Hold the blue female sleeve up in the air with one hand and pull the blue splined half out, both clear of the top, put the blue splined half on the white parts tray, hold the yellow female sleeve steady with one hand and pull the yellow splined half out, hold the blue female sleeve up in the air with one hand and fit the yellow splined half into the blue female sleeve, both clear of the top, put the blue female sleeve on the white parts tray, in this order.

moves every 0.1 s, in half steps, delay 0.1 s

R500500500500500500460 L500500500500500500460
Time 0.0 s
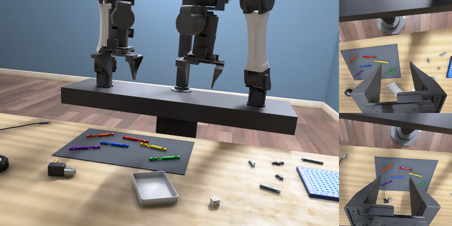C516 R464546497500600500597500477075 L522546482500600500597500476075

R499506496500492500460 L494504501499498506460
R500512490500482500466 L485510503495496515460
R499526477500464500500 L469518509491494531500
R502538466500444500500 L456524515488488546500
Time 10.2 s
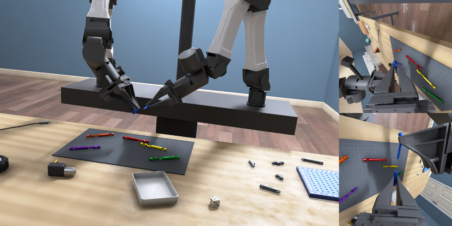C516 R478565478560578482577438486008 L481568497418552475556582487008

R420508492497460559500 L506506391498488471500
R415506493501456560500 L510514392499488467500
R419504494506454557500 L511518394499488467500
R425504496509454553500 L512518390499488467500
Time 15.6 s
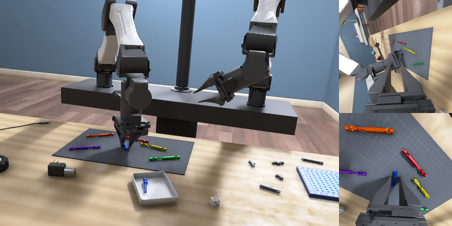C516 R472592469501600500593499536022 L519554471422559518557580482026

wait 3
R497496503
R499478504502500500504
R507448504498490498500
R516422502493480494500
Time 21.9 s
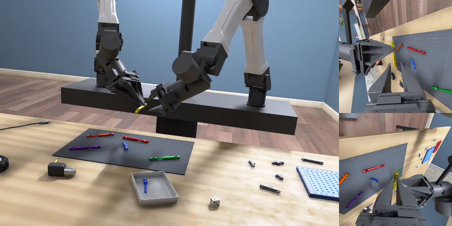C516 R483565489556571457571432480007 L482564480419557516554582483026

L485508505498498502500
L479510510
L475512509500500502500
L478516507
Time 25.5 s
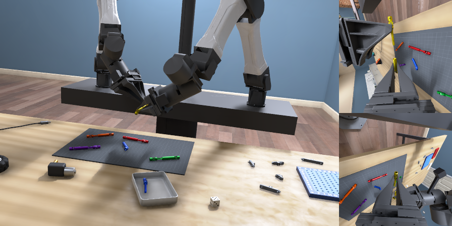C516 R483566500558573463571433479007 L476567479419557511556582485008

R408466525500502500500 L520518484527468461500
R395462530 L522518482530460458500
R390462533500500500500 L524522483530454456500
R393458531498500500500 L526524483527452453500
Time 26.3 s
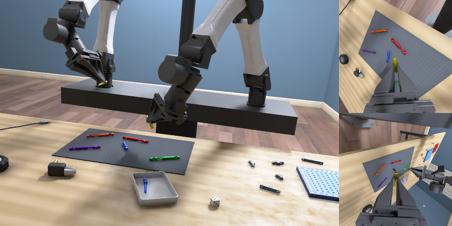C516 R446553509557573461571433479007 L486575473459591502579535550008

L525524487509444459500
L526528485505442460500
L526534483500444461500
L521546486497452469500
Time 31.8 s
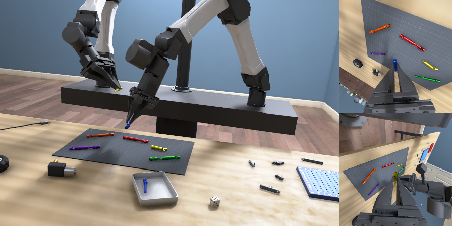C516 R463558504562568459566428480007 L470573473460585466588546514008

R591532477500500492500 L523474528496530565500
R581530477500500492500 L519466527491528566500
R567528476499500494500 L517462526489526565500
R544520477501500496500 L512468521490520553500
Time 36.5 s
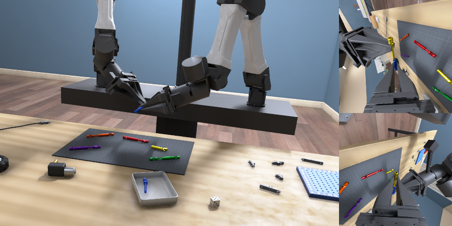C516 R483565494566563458562423483008 L476565481409537481539591486008

R498488481490502500500 L502508517506506499500
R495486474487504501500 L503508521507508497500
R495486468 L505510524507510497500
R492486461485504501500 L504512528
L504512530509510496500
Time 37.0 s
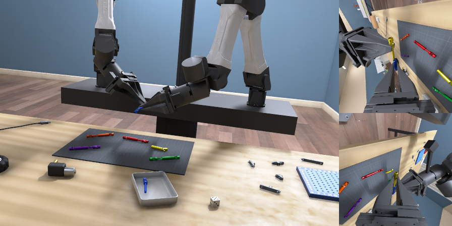C516 R483565493566562458562423483008 L476565481409536481539591487008

R492486463485506503500 L506512530509512496500
hold
L505514532
hold
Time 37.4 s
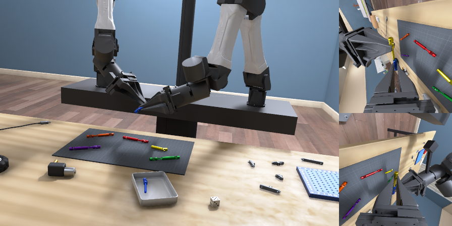C516 R483565493566562458562423484008 L476565481409536481539591487008

hold
R497490479489504502500 L503510521505508497500
R502496492494502501500 L503506513502504498500
R506498493 L502506511
R504498491
R505496489
R503496486 L501504515
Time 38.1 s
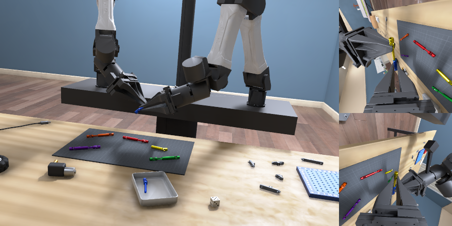C516 R484565493566562458562423484008 L476565480409537481539591487008

R498494481494504501500 L502506519504506499500
R494490474491504502500 L503510523507508497500
R492488470489504502500 L503510525507510497500
R490486463487504501500 L504512528
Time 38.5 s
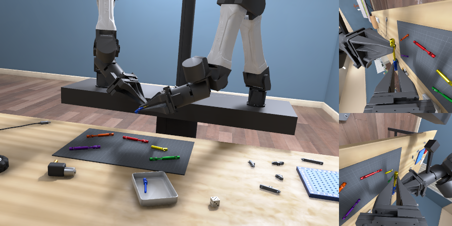C516 R484566493566562457562423484008 L476565481409537482539591487008

R490486463487506501500
hold
hold
L504512528509510496500
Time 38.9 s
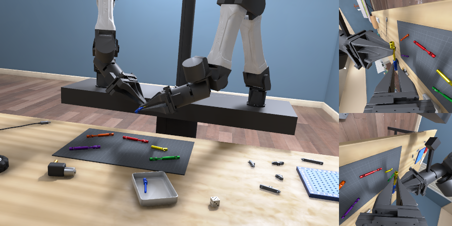C516 R484565491566562457562423485008 L476565481409536482539591486008

hold
hold
R493486468 L503514525
R490484461487506501500 L504514528
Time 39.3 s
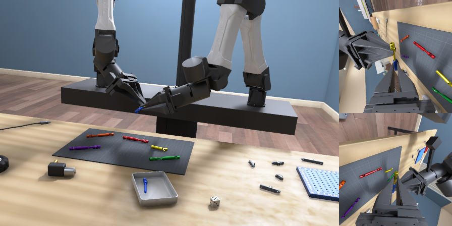C516 R483565491566562457562423485008 L476565482409537483539591487008

R491484457 L504514530507510495500
R492484455485506503500 L507516534510512494500
R489480446483508504500 L507518541512514494500
R488476442479508503500 L506518544512516494500
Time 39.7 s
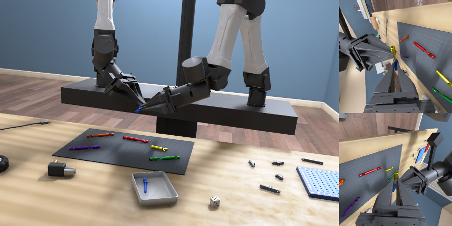C516 R483566489565562457562424484008 L476565482409537483539591487008

R489476446 L506518544512516494500
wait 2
R492486472487506501500 L502508527507510497500
R497494493496502501500 L500502510502504498500
R500498502500500500500 L499500504500500500500
R498502508502498500500 L498498498500498500500
hold
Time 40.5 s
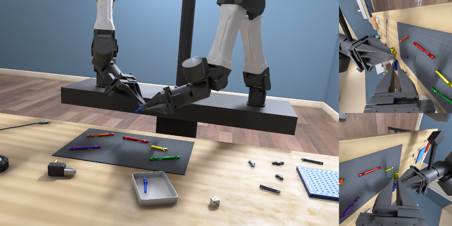C516 R483566489566562458562423484008 L477565481409537482539591487008

hold
L498498500498500502500
hold
L496496499
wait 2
R499500504500500500490 L498498498500500500490
R498498500500500500513 L498498500
hold
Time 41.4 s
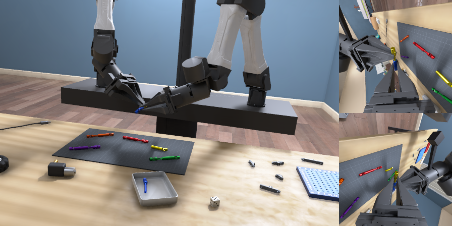C516 R483566489566562458562423485008 L477565481409537482539591487008

hold
hold
R498496500
R488488506
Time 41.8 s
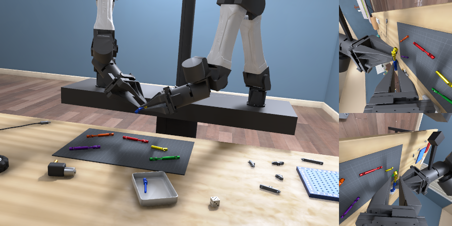C516 R483566489566562458563424484021 L477566482409537482539591487008

R477476513
R459460526
R447450535500498500500 L501498496
R451456534 L503500484499498494500
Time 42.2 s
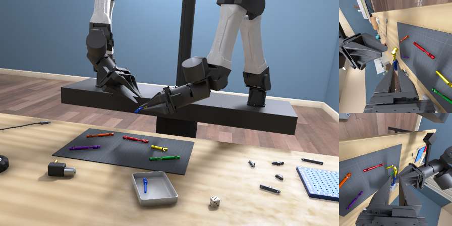C516 R477560492566562457563424485021 L477566481409537482539591487008

R465468527 L507504467499496485500
R482482515 L515506434497492475500
L519508406495488466500
L523506390495486460500
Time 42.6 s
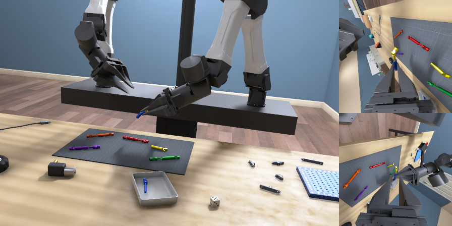C516 R471555497566563459563424484021 L479568473415549479552585489008

R500494498 L525506389493486459500
L527510389493486457500
L529516390496484456500
L531516390496484456500
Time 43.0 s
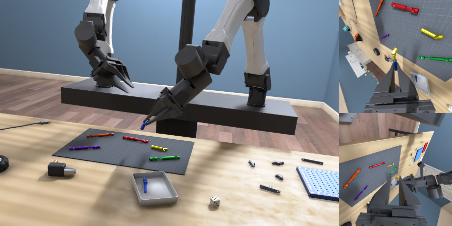C516 R471555497566563459563424485021 L484569451435569469574566492008

L533514391493484457500
L530512392493484459500
L528514394492484461500
L529518398492484461500
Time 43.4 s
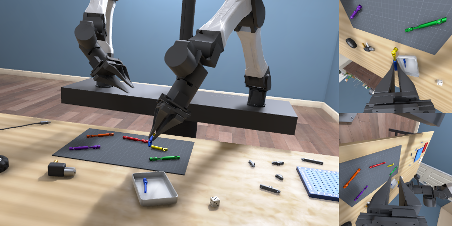C516 R471555497566563459563424484021 L490572430461583460591542499008

L531522409494486464500
L528528420495488466500
L523536433494488470500
L518540457496492481500
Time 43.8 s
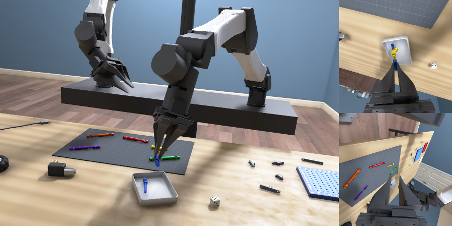C516 R471555497566563459563424484021 L495575412485587453598520506008

L515536481500496490500
L510524494
hold
hold
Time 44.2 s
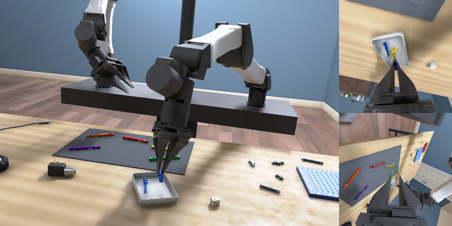C516 R471555497566563459563424484021 L497581408492588452599514508008

hold
hold
hold
hold
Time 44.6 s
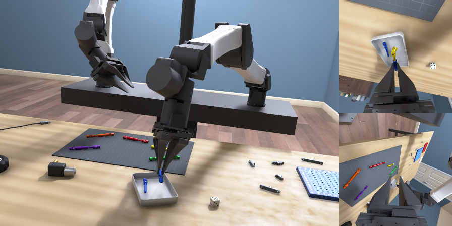C516 R471555497566563459563424484021 L497581408492588452599514508008

hold
hold
L502506498
L500516498498500498500
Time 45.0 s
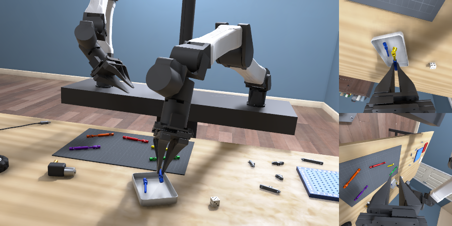C516 R471555497566563459563424485021 L497580408492587452599514508008

L501530496
L503538497498500500500
L502542498498500500500
L499538506
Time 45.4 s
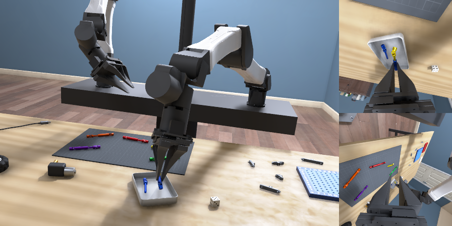C516 R471555497566563459563424484021 L496585407492587451599514508008

L500524502500500498510
L498512500
hold
hold
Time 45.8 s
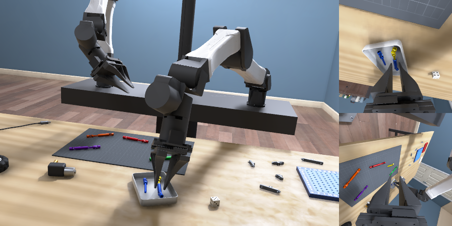C516 R471555497566563459563424485021 L496589408493587451599513508018

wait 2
L500492502
L500474502
L503444505
L512416509500500500522
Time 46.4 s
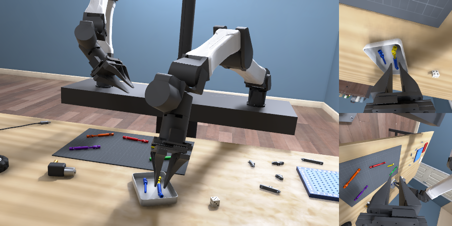C516 R471555497566563459563424485021 L496588408493587451599513508018

L525398516
L544396522
L565412531
L576430535
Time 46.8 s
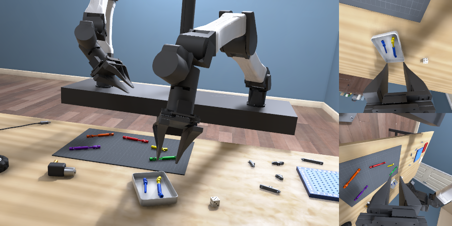C516 R471555497566563459563424484021 L502571411493587452599513508040

L566454533
L546470525
L523484515
hold
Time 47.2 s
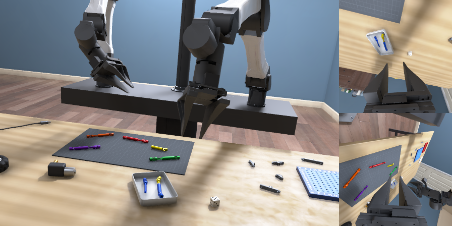C516 R471555497566563459563424485021 L514561417493587451599513509040

hold
hold
hold
hold
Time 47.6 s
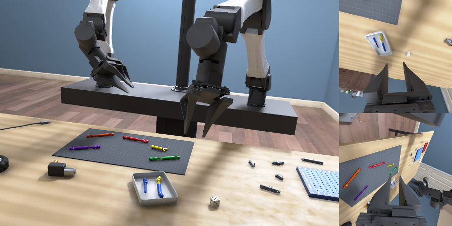C516 R471555497566563459563424485021 L515561418493587452599512509040

hold
hold
hold
hold
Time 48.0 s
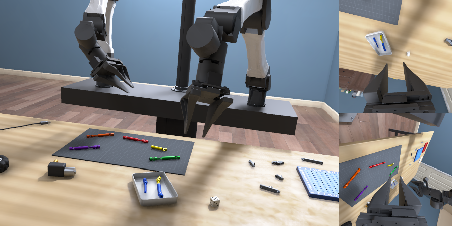C516 R471555497566563459563424485021 L515561418493587452599512509040

hold
hold
hold
hold
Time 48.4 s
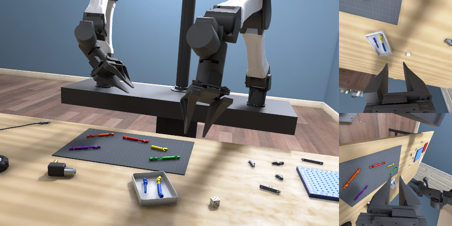C516 R471555497566563459563424485021 L515561418493587452599512509040

done
